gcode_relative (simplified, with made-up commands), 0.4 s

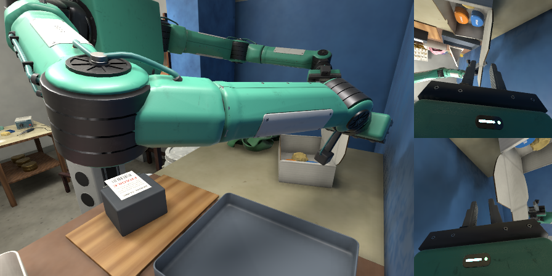R 773 -63 195, 47 73 -50, -84 54 0, 24. L 733 271 227, 3 -86 -51, 100 3 0, 30. Base. Camera 579 -649 396, -30 88 -37, 95 31 -3

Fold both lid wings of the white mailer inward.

T1 G91 G1 X-4.9 Y5.9 Z-24.5 A0.1 B0.2 C2.8 S45.9
T2 G91 G1 X1.9 Y-55.3 Z-25.0 A0.0 B0.2 C0.0 S0.2
